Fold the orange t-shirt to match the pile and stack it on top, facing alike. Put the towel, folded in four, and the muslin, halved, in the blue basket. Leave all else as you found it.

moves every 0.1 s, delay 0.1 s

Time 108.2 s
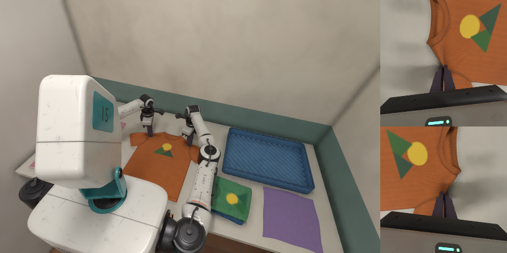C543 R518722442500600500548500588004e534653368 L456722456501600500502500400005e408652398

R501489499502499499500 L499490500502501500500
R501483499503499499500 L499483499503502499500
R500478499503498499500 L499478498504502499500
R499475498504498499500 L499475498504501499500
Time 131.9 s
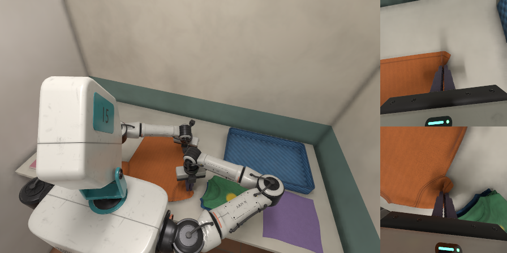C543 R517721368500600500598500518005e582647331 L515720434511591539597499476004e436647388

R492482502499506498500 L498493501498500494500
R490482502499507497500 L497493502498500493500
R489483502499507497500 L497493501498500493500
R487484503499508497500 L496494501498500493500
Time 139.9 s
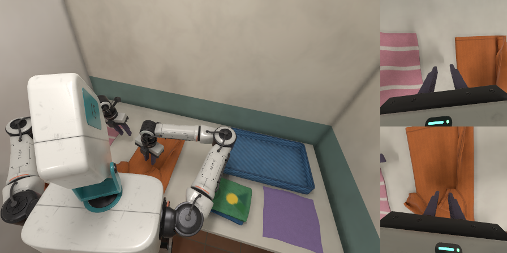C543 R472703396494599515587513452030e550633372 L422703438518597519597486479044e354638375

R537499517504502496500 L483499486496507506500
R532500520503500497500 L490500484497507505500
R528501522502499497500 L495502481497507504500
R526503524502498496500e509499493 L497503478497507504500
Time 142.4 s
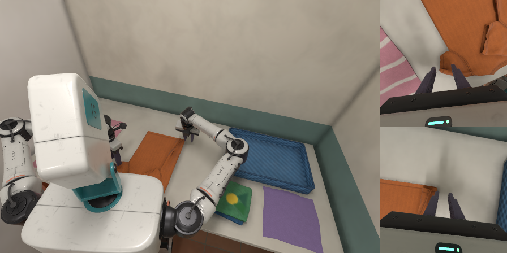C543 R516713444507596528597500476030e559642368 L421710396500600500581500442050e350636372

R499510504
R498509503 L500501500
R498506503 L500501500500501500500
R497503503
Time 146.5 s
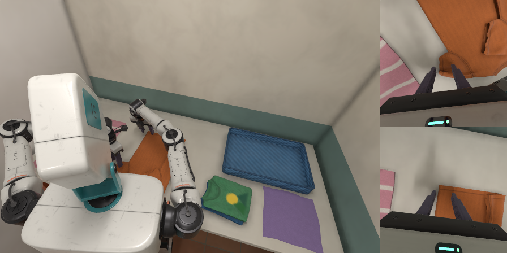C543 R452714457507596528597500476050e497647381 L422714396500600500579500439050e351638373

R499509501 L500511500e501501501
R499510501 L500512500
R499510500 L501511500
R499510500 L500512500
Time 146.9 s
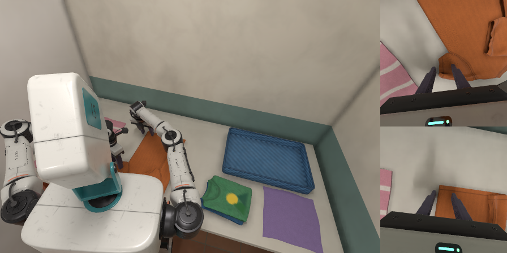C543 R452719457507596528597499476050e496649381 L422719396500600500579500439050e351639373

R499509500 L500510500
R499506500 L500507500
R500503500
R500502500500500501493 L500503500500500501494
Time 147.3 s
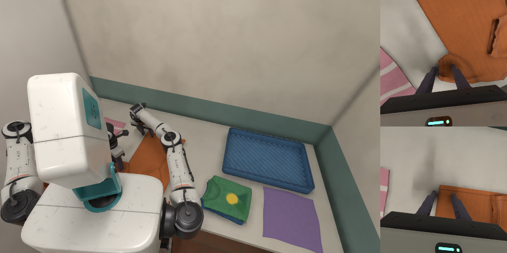C543 R452721457507596528597499476051e496650381 L422722396501600500579499439050e351641374

R501502500
R502502500500500500487 L501502499500500500488
R502502499 L502502499
R501502499500500501491 L502502498500500501482
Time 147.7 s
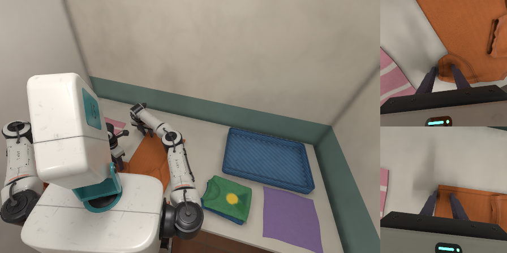C543 R452721457508596529597499476038e497650382 L423722396501600500579499439038e352641374

R502502500 L501502499
R502502500500500500494 L501503499500500500494
R503502500 L501502498500500500500
R502502500500500500494 L501502498500500501494
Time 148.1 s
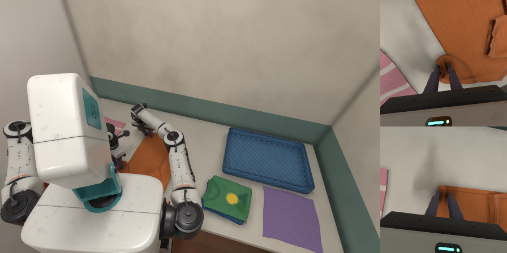C543 R453721456507595529597500476026e499650382 L423722396501600500579500439025e352641374

R503502499
R502502499499500500494 L501503498500500500494
R503502500 L502503498
R502502500500500500493 L501502498499500500493
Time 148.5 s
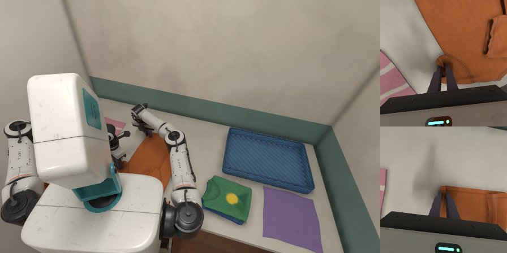C543 R454721456507596528597499476014e499650382 L424722395500600501579500439013e353641375

R503502499500500501493 L502502498499500501493
R503502499 L501503498
L501503498500500500500
R502502500 L501503498
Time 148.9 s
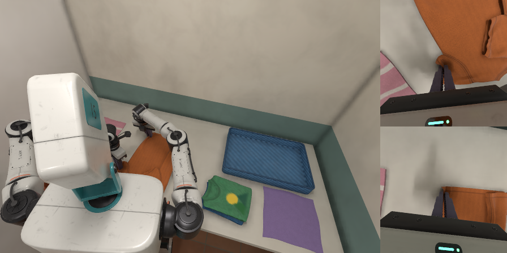C543 R455721456506596529597500476005e502649382 L425722394500600501579500439005e353641375

L501503498
R502502500
R502502500
hold
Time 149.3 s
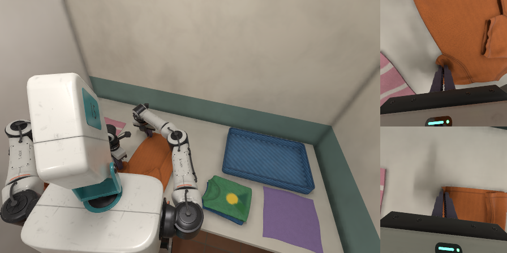C543 R455721456506596528597501476005e502649382 L425722394500600501579500439005e353641375

hold
R502500500500500501500 L502497498499499501500
R503497500501500503500 L504492497500497502500
R504494500502500505495 L505486498501495502500
R503492499502500506500 L506482498501495502500
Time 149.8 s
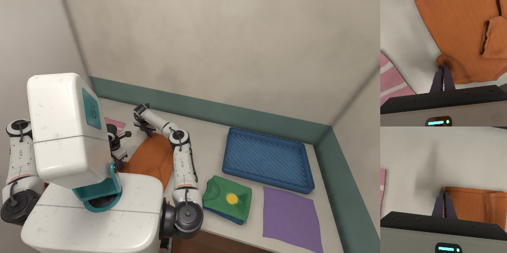C543 R456720456504596529597504476005e508648383 L426719394498600501581502441005e355639376

R503492499501500507500 L507482497500494502500
R504493499501500507500 L509483497500493503500
R505494499502500507500 L511485496501493503500
R505494498502500507500 L513486496502492503500
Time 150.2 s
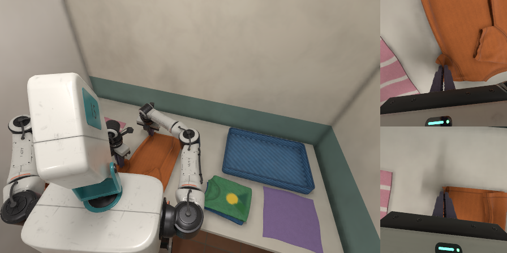C543 R457717455494595532596514477003e518647383 L430711392495600501586505450005e361634378

R506495498502500508500 L517487495502491504500
R507496498502500508500 L520487495502491504500
R507496498502500508500 L522487493502490503500e530485504
R506496499502500508500 L522489493502489503500
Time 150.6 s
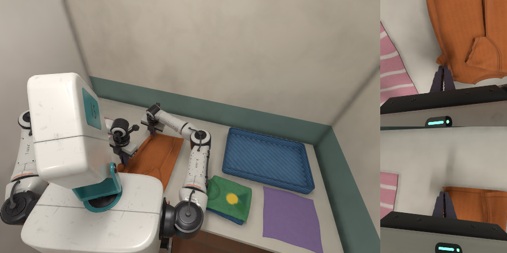C543 R460715455483592535594526477003e530648382 L438706390489599503592511462005e373628380

R507497498502500508500 L522492494502490504500
R508499498501500508500 L522495494502491504500
R507499498502500508500 L520498494503491503500
R506500498502500508500 L519501494503490502500
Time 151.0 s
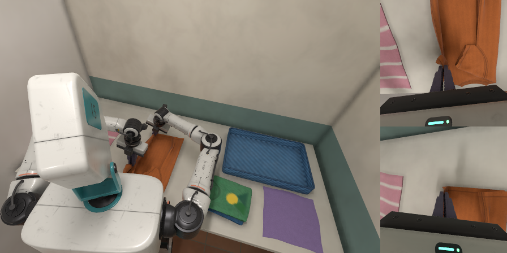C543 R463713454472589537590538478003e540650379 L447702388482598504596518477005e386625382

R506500499502500508500 L519504495503490502500
R506501499502500508500 L518505495503491503500
R506502498502500508500 L518506495503491503500
R506501498502500508500 L517506495503491502500
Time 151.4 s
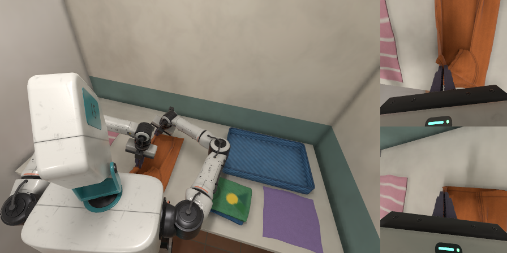C543 R466713453462584539585549479003e548654375 L456704386477597505597523492005e399624382

R506502498502500508500 L516507495503492502500
R505502499502499508500 L515508495503493502500
R505502498502499508500 L515509496503493502500
R506502498502500508500 L514510496503493502500
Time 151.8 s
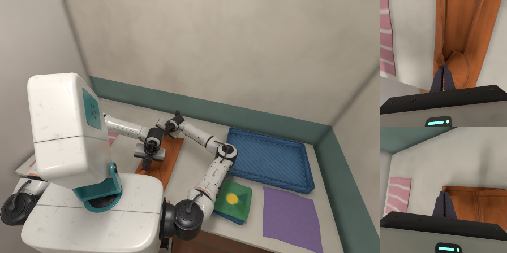C543 R468714453452577541578559481003e555658371 L463707384473596506596527505005e409626381

R506502499502500508500 L513512496503493502500
R505503499502500508500 L512512497503493501500
R504502499502500506500 L510510498503495501500
R503502499502500504500 L507508498502497501500
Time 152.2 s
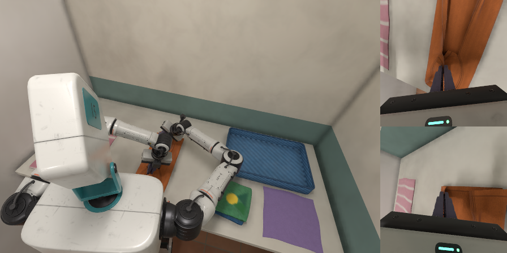C543 R471715452443570543571569482003e560662367 L468712383469595507594529517005e417628379

R502501499 L503505499501498500500
R501500500500500501500 L501502500
hold
hold
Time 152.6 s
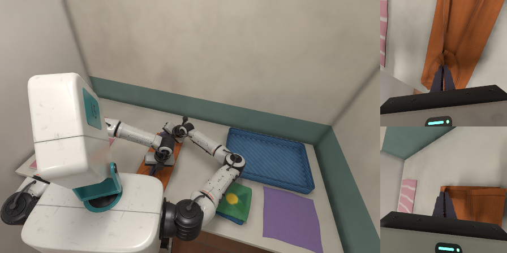C543 R472715452441568544569571483003e561663366 L470714382469595508594529519005e419629379

hold
R500501500499500497514e498492503 L501500500499500498504
R502501500498500493511 L503500500498500496512
R504500500497500489500 L504501500498500493500
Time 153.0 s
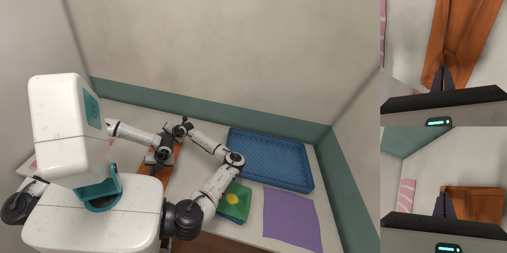C543 R472716452445571543572567483003e560661367 L470714382471596507594527519005e417629380

R506501500497500488519 L504502501498500492520
R506501500497500487500 L505502501498500492500
R507502499496500486500 L506501500498500492500
R507501499496500485500 L506501500498500492500
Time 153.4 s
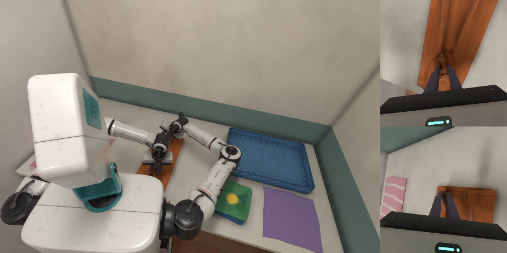C543 R475716452460583540584551480015e555655372 L473715382483599504597516518025e411630382

R507502500496501485500 L507502501498500493500
R508502500496501485500 L509502501498500493500
R510502499495500484500 L510502501498500493500
R510501499496500485500 L510501501498500493500
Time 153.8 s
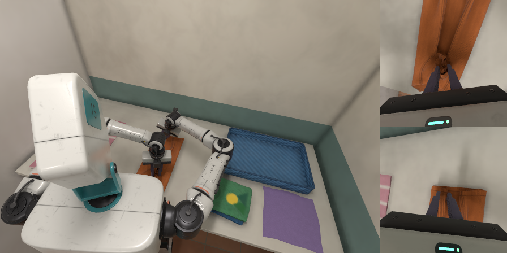C543 R479717452481592535593528477022e546649376 L476715383494600502598505518025e407632383

R510501498496500486500 L510501501498500494500
R511501498496500487500 L510501501498500494500
R511501497496500487500 L511501501498500494500
R511500497497500488500 L511501500499500494500
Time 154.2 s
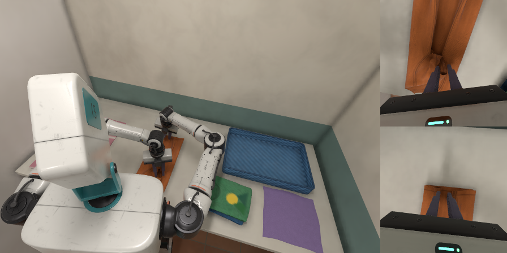C543 R483717451500596530597507476022e538645379 L481716383504600499598497518025e404634384

R512499497498500489500 L511501500499500494500
R512500496498500491500 L509500500498500495500
R511500497498500494500 L506499500499500496500
R511496496 L501495499499500497500
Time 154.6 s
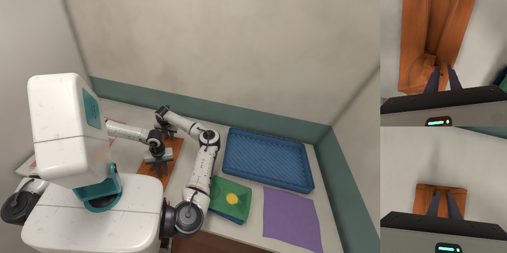C543 R488717450513595527597494477022e534644380 L485716384511599497598490518025e403636385

R511491494499501500504 L497490498499501497503
R510484492499503502500 L492484498
R510480491499503503506 L488479498500501498504
R510477491500503503500 L488476497500502498500
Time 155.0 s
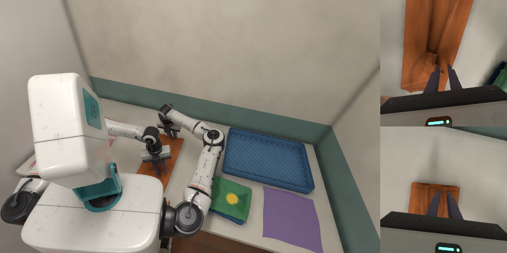C543 R493711447512596526596495474027e540640378 L482709383515599497598486517025e397633385

R509478491499503502503 L487476497500502499505
R506482493499503502500 L489480497499501499500
R505487495 L492486498
R503493497 L496492499
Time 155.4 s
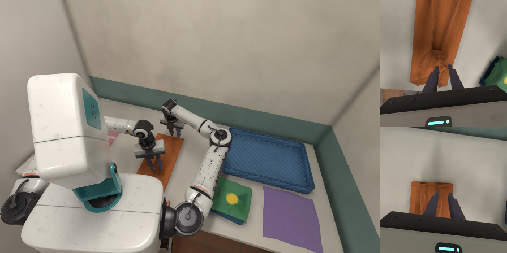C543 R496703443510596525595498470030e545637375 L477700381517598496598484515030e390630384

hold
hold
hold
B499500499
B495500489
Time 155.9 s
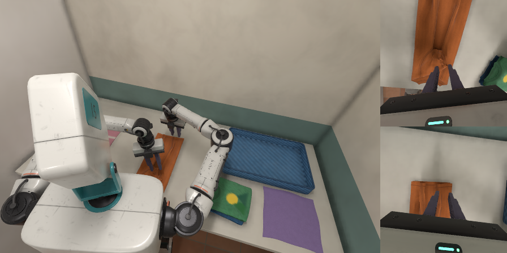C543 R497702443510596525595498470030e545636375 L477700381517599496598484515030e390629384

B488500472
L501500499 B480501455
R502499499500501501500 L502500498501501500500 B476501446
R501499499 B476501446
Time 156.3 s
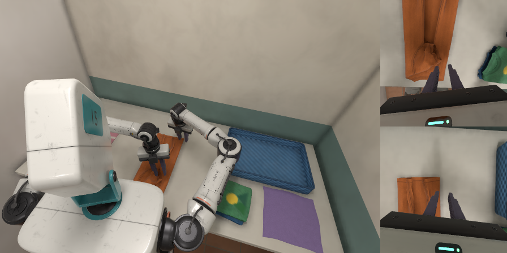C543 R514702429513597523591498458030e553636356 L487700370516599494599484503030e401629383

R500500500500500500500 B480501455
L499500501 B487501471
hold
R499501502 L499500502
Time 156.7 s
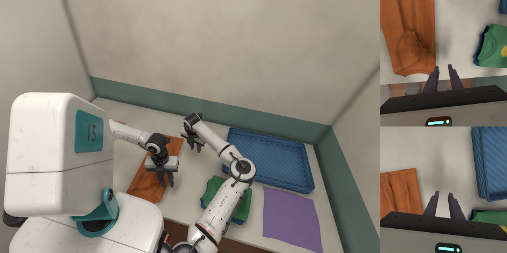C543 R526702416514596522586498450030e558637340 L493700360515599493598484493030e409629381

hold
hold
hold
hold
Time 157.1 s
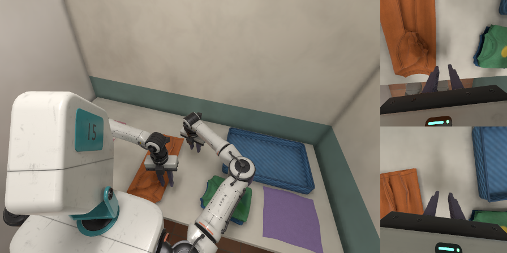C543 R525702417515597522587498450030e558637341 L493700361515599493598484493030e409629381

R497500495500503501503 L493501502500497500503
R494500489500505503506 L484501503499494501506
R492500484500507505500 L477501505499492501500
R491500481500509506508 L472502506499490501508
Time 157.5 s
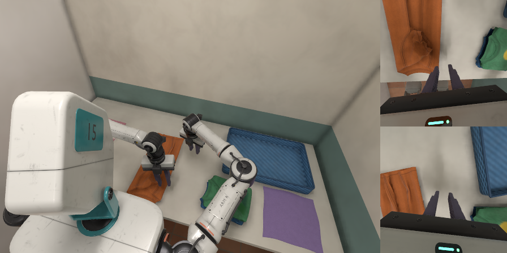C543 R523702413512597521583502444030e560637339 L487700362515599493599485501036e403629382

R489500478500511506500 L468502507499488502500
R488500476500512506503 L465501507499487502503
R487500475500513507500 L463502507499487502500
R486500474499513508503 L462503507499486502503
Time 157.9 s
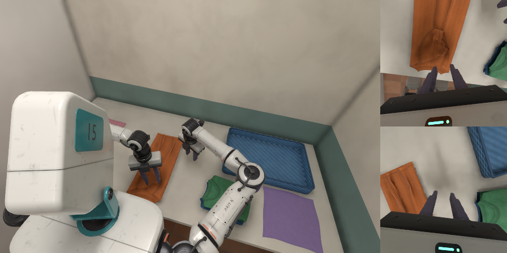C543 R518702403506598520571510430041e565637334 L471701364515599495597486520041e388628382

R486500473498513508500 L463503507498485503500
R486501472498513507503 L466503507498485503500
R485501473498513506500 L470503505499486502500
R485500474498513505503 L474503504500486502505
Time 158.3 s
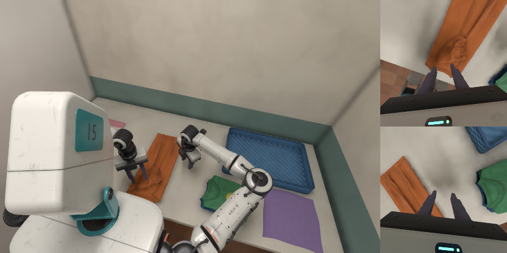C543 R512702390499599517554515417047e570638330 L456702367514599496590489542044e373629379

R487500476498512504500 L481503502500487502500
R487500477498511504500e503496495 L487503500499487502500
R487501478498510503500 L492504499499488502500
R486502479498510502503 L496504498500489502504
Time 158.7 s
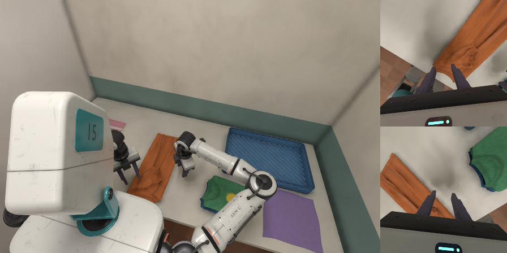C543 R507702380497599515538515409050e571636328 L450704367512599497580492559049e367629377

R484503480498510502500 L498504497501489501500e503494499
R483504480498510502500 L498505496501488501500e502494499
R482505480498510502500 L497506495500488501500e503495499
R481507480498511501503 L498506495500488501503e503498500
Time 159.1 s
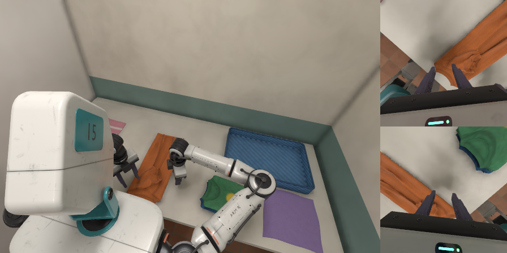C543 R501704372496599514525514404053e570636329 L449706365511599500570493571053e368627377

R480508480498511501500 L498506496501488501500
R480508481498510502500 L497506496501488501500
R481508482499509502500 L498506496501489501500
R481507483499508501504e488491510 L498506495501490500503
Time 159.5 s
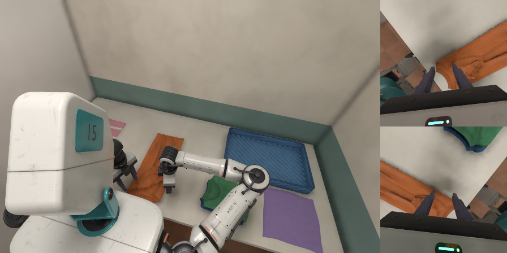C543 R492707363496599512509512401056e567636333 L448708364509600503556493583056e370626377

R482506486498505501500e480460505 L499505494501492500500e506484496
R487505489498504501500e471430494 L500504496500495500500e510471491
R492504491499504501500e460422486 L499503498500496500500e511468487
R493503493500505501500e453431483 L499503497500495500500e515460482
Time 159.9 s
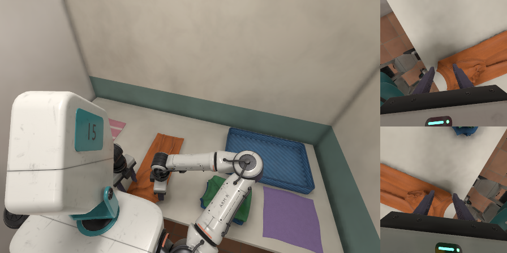C543 R485710356497599510499510400060e553611332 L448711362508600505546492588059e374616374

R492503493500506500500e451447484 L499503494500495501500e528444469
R491503492499506501503e455462487 L498502499501494500503e532442461
R492503492499505501500e465475490 L498501503502494500500e522463471
R494503495e477486494 L498501501501496500500
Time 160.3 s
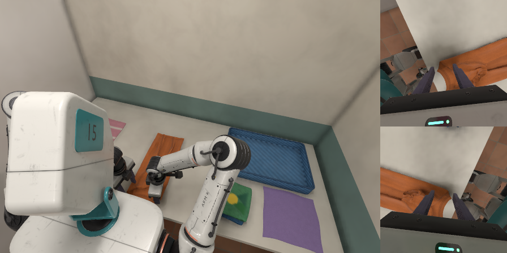C543 R482712353497599510490509401060e534592326 L447712361507599507538491592059e386595361

R497502498500501500500e490494497 L499501499500498500500e504496496
Re498499499 L500500500e501497498
hold
hold
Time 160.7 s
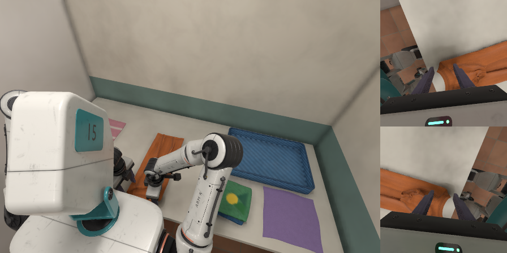C543 R481712352497599510490509401063e531591325 L447712361507599507536491593062e387594360

hold
hold
R500504500500499500500 L501504500500501500500
R500508501499498500500 L501508501499502500500
R499511502499498500500 L501511501499502500500
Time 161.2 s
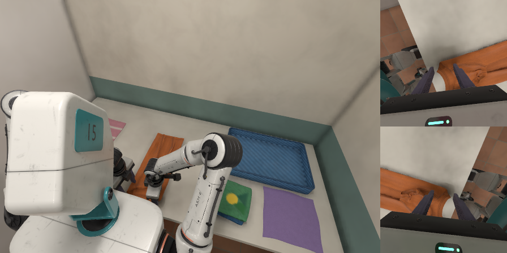C543 R481714353497600509491509401063e530592326 L447714361507600507538491592062e388595361

R499513503499497500500 L501513501499503501500
R500514502499497500500 L501514501499503501500
R499513502499497501500 L502513502499503500500
R499510502499498500500 L501510502499502500500
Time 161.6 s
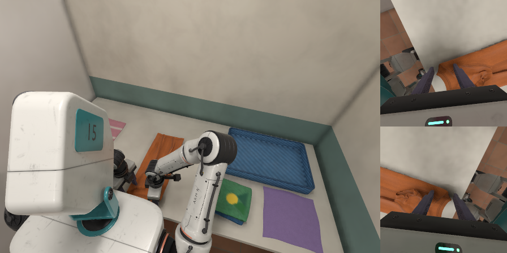C543 R481720354496600507495507400063e528595331 L447720362506600505542493591062e392598365

R500508501499498500500 L501508501499502500500
R500504501
R500502501500500500494 L500502500500500500494
R500502502 L501502501
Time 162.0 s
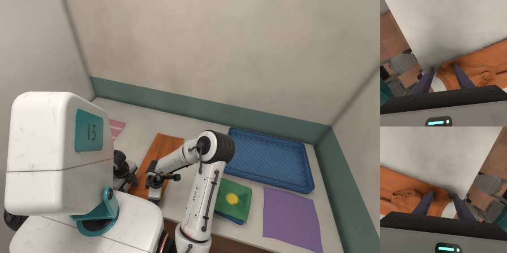C543 R481722354496600506497506400063e528597332 L448722362506600504543494590062e392599366

R500502503500500500488 L501501502500500500488
R500502504 L501501503
R501501502500500500494 L501502503500500500494
R501501503 L501501503
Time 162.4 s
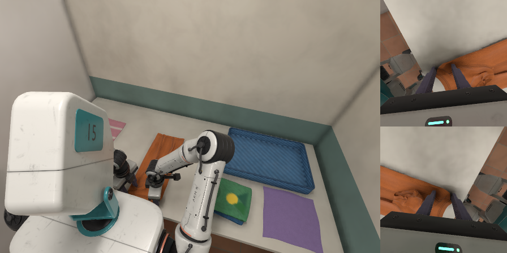C543 R481722355496600506497506400045e528597333 L448722363506600504543494590045e392600366

R501502503500500500494 L501501502500500500494
L501502502
R501501502500500500494 L500501502500500500494
R501502503 L501501503
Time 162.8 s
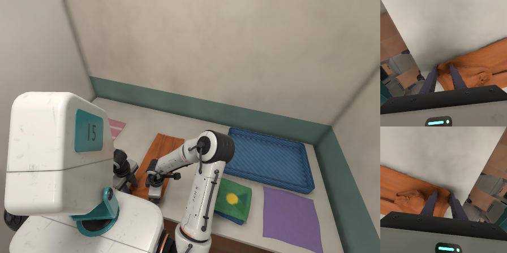C543 R481721356496600507497507400033e528597333 L448721364506600505543493590033e393600366

R500502502499500500494 L500502502499499500494
R501501502 L500502502
R501502502499500500493 L500502502499500500493
R500502503 L500502503
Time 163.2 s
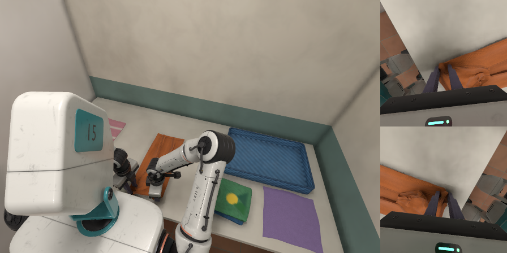C543 R481721357496600507497506400021e529598333 L449721365507600504543493590021e392601367

R500502502500501500494 L500502502500500501493
R501502502 L500502503
R501502502499500500492 L500502502500500501492
R501502503499500500492 L500502503500500500492
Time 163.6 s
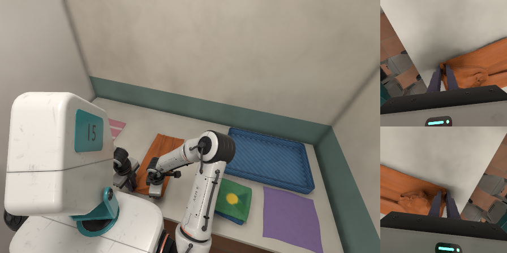C543 R481721358496600507497507400008e529598334 L449721366506600504543493590008e392601367

R501503502 L500503502
L500503502
R501503502 L500503502
L500503502
